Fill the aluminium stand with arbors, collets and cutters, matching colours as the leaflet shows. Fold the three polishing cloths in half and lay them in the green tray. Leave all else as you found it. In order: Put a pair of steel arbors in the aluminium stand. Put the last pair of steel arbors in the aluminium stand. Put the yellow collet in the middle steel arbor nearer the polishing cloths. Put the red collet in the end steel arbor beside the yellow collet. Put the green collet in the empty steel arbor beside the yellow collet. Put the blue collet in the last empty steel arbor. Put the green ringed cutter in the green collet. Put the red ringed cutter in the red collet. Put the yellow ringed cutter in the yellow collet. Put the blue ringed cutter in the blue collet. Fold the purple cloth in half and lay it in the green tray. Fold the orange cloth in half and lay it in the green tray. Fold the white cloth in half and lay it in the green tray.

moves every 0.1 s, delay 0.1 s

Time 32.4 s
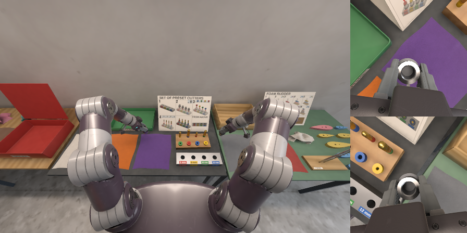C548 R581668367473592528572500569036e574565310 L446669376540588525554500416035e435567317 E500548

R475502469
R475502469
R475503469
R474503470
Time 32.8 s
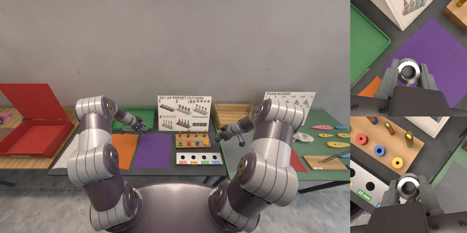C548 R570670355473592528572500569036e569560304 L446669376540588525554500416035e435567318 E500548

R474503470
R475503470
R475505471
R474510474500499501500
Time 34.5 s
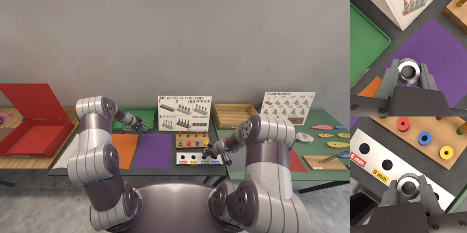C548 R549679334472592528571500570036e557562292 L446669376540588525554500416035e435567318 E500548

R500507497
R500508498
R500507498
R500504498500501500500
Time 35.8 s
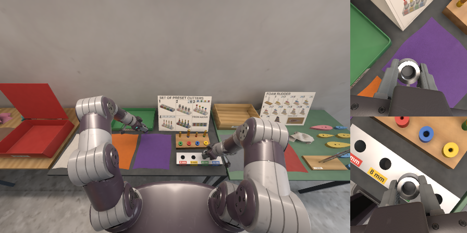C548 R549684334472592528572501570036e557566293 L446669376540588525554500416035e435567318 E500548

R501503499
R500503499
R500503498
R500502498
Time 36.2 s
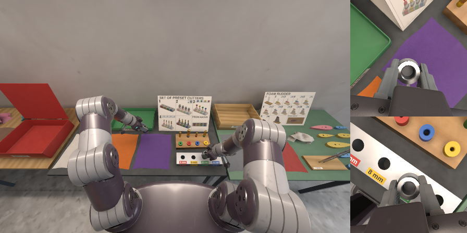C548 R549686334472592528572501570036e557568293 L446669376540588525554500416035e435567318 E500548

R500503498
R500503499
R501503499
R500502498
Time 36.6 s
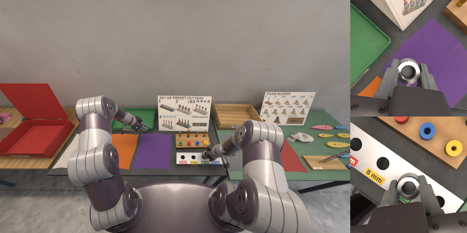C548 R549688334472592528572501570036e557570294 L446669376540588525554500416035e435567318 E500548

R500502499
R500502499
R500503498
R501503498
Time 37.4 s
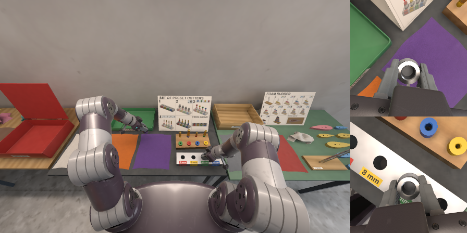C548 R549692333472592528572501570036e558574294 L446669376540588525554500416035e435567318 E500548

R500502499
R500503498
hold
R500498499
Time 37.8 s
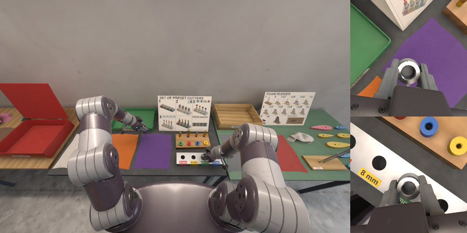C548 R549693334472592528572500570036e558575295 L447669377540588526554500416035e435567318 E500548

hold
R501498499
hold
hold
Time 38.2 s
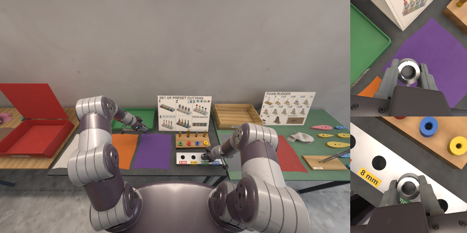C548 R549693333472592528572501570036e558575295 L446669376540588525554500416035e435567318 E500548

hold
R500500499500500500514
hold
R500499498
hold
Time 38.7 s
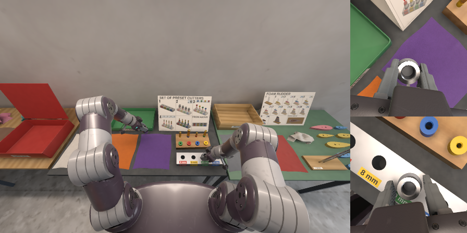C548 R549693334472592528572501570050e558575295 L446669376540588525554500416035e435567318 E500548

hold
hold
R503488496 L505498496
R505477494 L509498494500501500500
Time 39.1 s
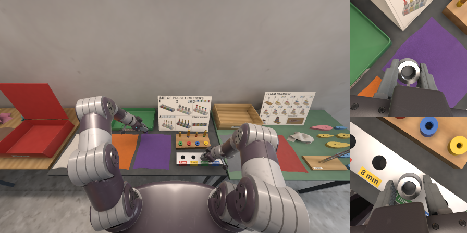C548 R549693333472592528572501570050e558575295 L447669376540588526554500416035e435567318 E500548

R507473494500501500500 L514498492500502500500
R508475495499502501500 L516498490500503500500
R510477499498508504500 L518499490500503500500
R512480503496514506500 L518499490500503500500
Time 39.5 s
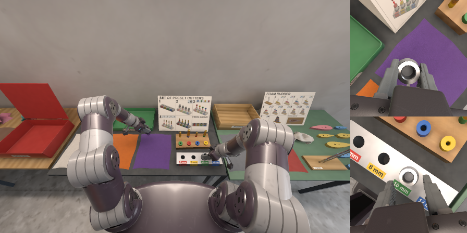C548 R552682332472592528574502567050e558565291 L453670373540588524551500414035e438566317 E500548

R515484506495517507500 L518498490500503500500
R516487508495517507500 L517499490500503499500
R515490509495518507500 L518498490500503499500
R513491509495517507500 L518499489500503500500
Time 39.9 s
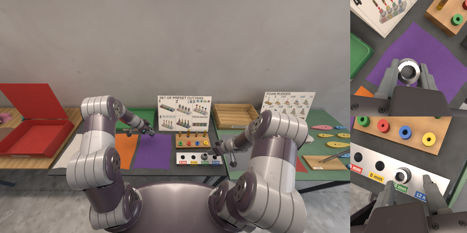C548 R559675335470591529587514546050e562559292 L460670369542588522547500412035e442564316 E500548

R513491508495517507500 L517498490
R514491508496517507500 L517498490500502500500
R513491508496518507500 L518499489500503500500
R513492508495518507500 L517499490500503499500
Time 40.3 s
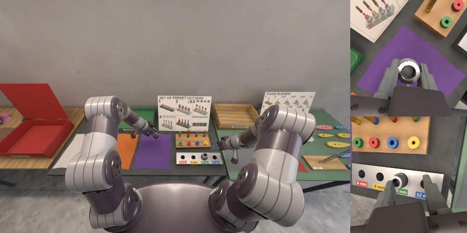C548 R564672339468590530594526521050e567557295 L468670365542588521544500410035e446563314 E500548

R511493508495517507500 L517499490500503499500
R510493508496517506500 L517498490500503500500
R509494507496517506500 L517498490500503500500
R509494507496517507500 L517499489
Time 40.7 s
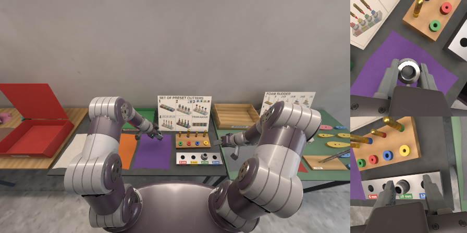C548 R569669342468589532593536494050e570556297 L475670361543588519540500409035e450562312 E500548

R509495508495517507500 L517499489500503499500
R508496508495517508500 L517498490500503500500
R507496509495516508500 L517499490500503500500
R506496509494516508500 L517499490
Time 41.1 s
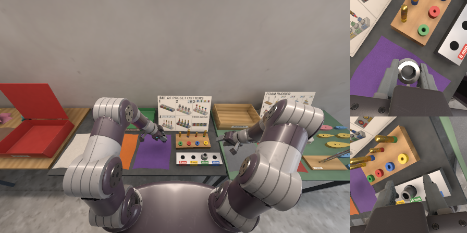C548 R573668346466588534583545468050e573556299 L483671357543588517537500407035e454562311 E500548

R506497510494516508500 L517499490500503499500
R506498510495516508500 L517499489500503499500
R505498510495516508500 L517498490501503500500
R505498510495517508500 L517498490500503500500
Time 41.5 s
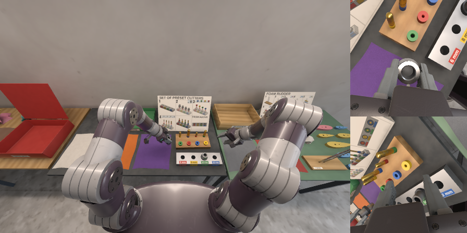C548 R576667351464586535567550446050e575557301 L491671353544588516533500406035e458562309 E500548

R504498509495517509500 L516499490500503500500
R503499509494516509500 L516499490500503499500
R503499509494516508500 L516498490500503499500
R503499509495516508500 L517498490
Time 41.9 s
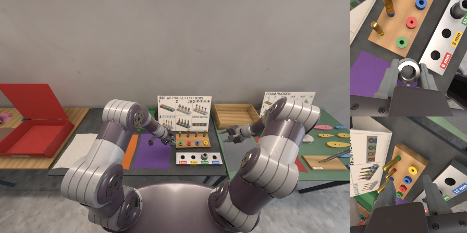C548 R578667355461585536545552427050e578559304 L498671350545588514529500404035e462562307 E500548

R503499508495516508500 L517499489500502500500
R503500508495516508500 L516499489500503500500
R503500509494516508500 L516499490500503500500
R503500509494516508500 L517499491500503499500
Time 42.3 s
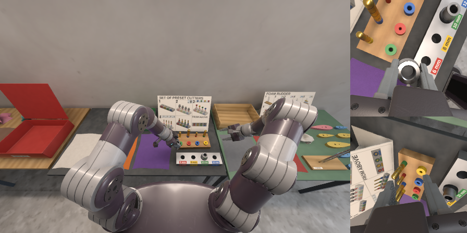C548 R579667359460583539519549415050e579561306 L505672345545588512526500403035e466562305 E500548

R502500509493515509500 L517499490500503499500
R501500509493515509500e503504503 L516498489500503500500e511499499
R501501508493515509500 L516499490500502500500e511499499
R502501508493515509500 L516500491500502499500e510503498
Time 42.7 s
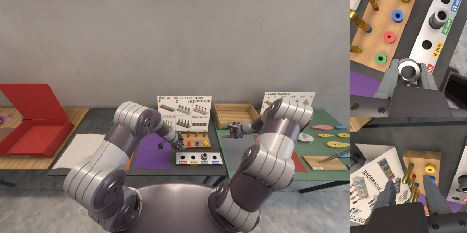C548 R580668364458582539493540409050e581563308 L513672341545588510522500402035e471562304 E500548

R502501509493515509500 L516501491500502499500e510505497
R501501509494515509500 L516502491e511504497
R501502509494515510500 L516503492501501500500e511505498
R502502509493515509500 L515504492e511506498
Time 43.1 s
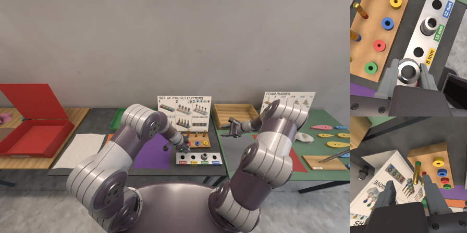C548 R581669368455580540467527410050e583567311 L521674338546588509520500402035e475564303 E500548

R501502508493515509500 L515504492
R500501508493515509500 L516504493
R501501509493515509500 L516505493
R501502508494515509500 L515505493
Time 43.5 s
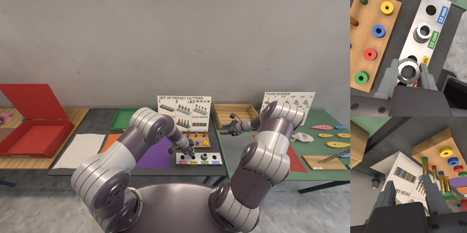C548 R582671372453578542445511417050e584570313 L528677335546588510519501402035e480566302 E500548

R501501506495512507500 L511503494
R501500503497507504500 L507501496
R499499501499503502500
R499499500
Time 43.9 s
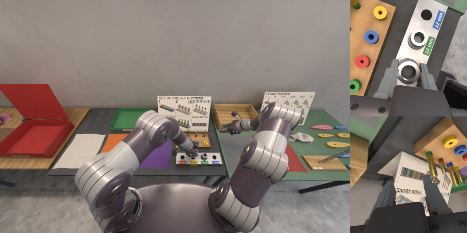C548 R583672375453577543433500426050e585572315 L533679334546588509519500402035e483569301 E500548

L499498499
hold
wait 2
R498498499
hold
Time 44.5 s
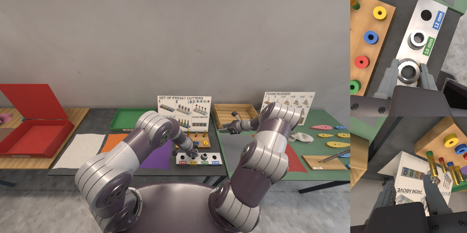C548 R583672375452576544432500426050e585573315 L533679334546588510519501402035e483569301 E500548

R498498498
hold
hold
R499499499
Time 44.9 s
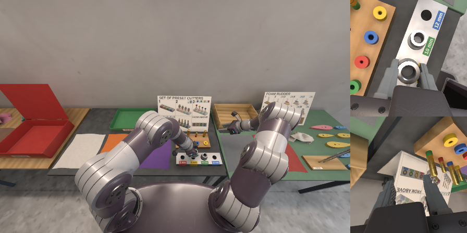C548 R583671375452576544432500426050e585572315 L533679334546588510519501402035e483569301 E500548

L499499499
L498502499
L498505499
L498507498
L498506498
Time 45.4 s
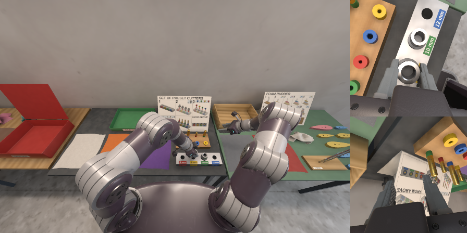C548 R583671375452576544432500426050e585572315 L533681334546588509519500402035e483570301 E500548

L498504498499500499500
L499501499
L499500499500500500500
hold
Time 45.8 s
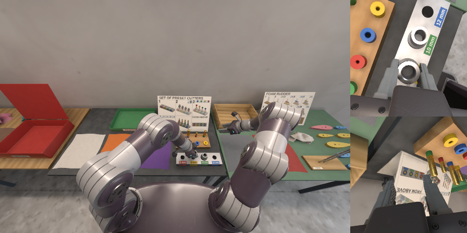C548 R583671375452576544432500426050e585572315 L533683334547588509519499402035e484573302 E500548

hold
hold
L499499499
L499502499
L498504499
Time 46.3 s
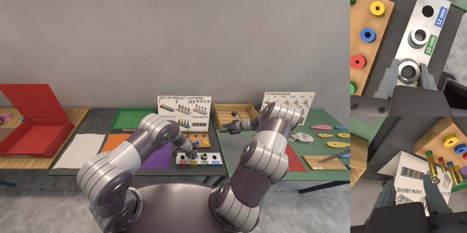C548 R583671375452576544432500426050e585572315 L533684334546588509519500402035e484573302 E500548

L498504499
L499503499
L499503498
L499504499
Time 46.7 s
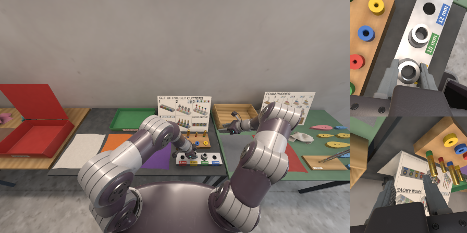C548 R583671375452576544432500426050e585572315 L532686333546588509519500402035e484575302 E500548

L499504499
L499504499
L499504499
L499503499
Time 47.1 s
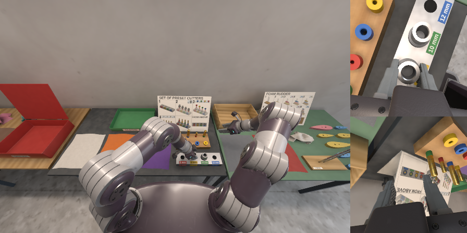C548 R583671375452576544432500426050e585572315 L533689334546588509519500402035e484577303 E500548

L498503498
L498504498
L499504499
L499504499
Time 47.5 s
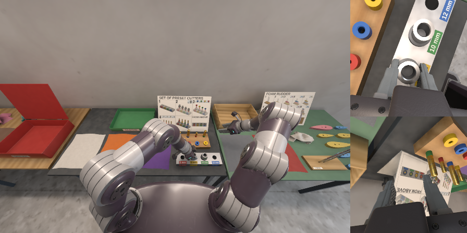C548 R583671375452576544432500426050e585572315 L532691333546588509519500402035e484580303 E500548

L499504499
L498502499
L499498499
hold
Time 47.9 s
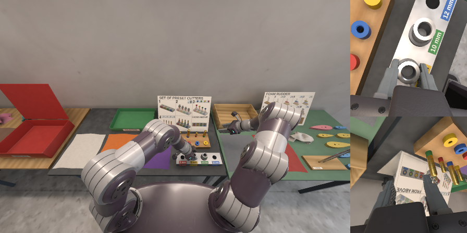C548 R583671375452576544432500426050e585572315 L533692334547588509519500402035e485581304 E500548

hold
hold
hold
hold
L499499499500500500515
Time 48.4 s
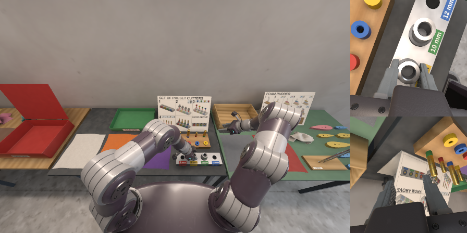C548 R583671375452576544432500426050e585572315 L533692334546588509519500402035e485581303 E500548

hold
hold
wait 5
L498500499
hold
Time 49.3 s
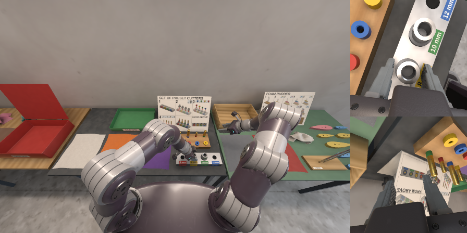C548 R583671375452576544432500426050e585572315 L533692334546588509519500402050e485581303 E500548

hold
hold
L495488498
L491477498
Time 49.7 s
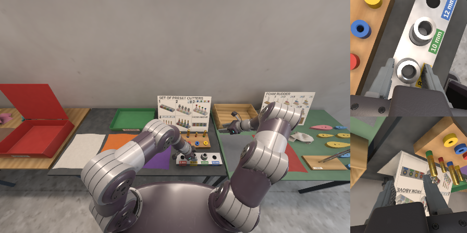C548 R583671375452576544432500426050e585572315 L532692333546588509519500402050e485581303 E500548

L489473498500499499500
L489475498499497499500
R500499499 L487478501496492499500
L485482503493486498500
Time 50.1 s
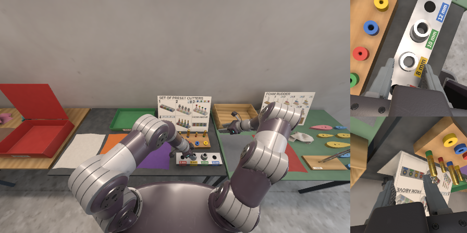C548 R583671375452576544432500426050e585572315 L528681333547588510523499403050e480572301 E500548

L483486504492484498500
L481488506492483497500
R499498499 L481490506492483497500
L483492506492483498500
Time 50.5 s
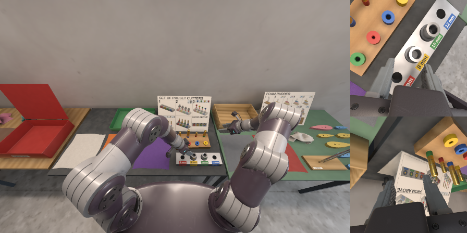C548 R583671375452576544432500426050e585573315 L520676336548587511545486412050e476566301 E500548

R500498499 L485493506492483498500
L485493506492483497500
R500499499 L484493505492483497500
L483493505492483497500
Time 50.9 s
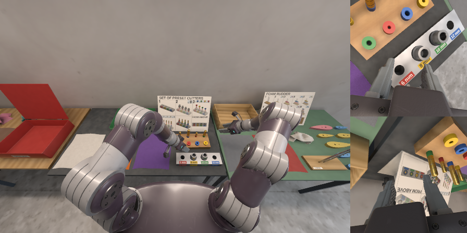C548 R584671375452576544432500426050e585573315 L514673339548587513565474429050e472562302 E500548

L484493506493483498500
L484493506493483498500
R500499499 L484494506492483497500
L484494506492483497500
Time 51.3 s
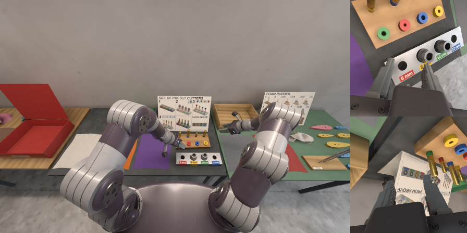C548 R584671375452576544432500426050e586573315 L507670342548586515580465451050e468559303 E500548

L484494506492483497500
L484495506492484497500
L484496507492484497500
R500499499 L484497507492484496500
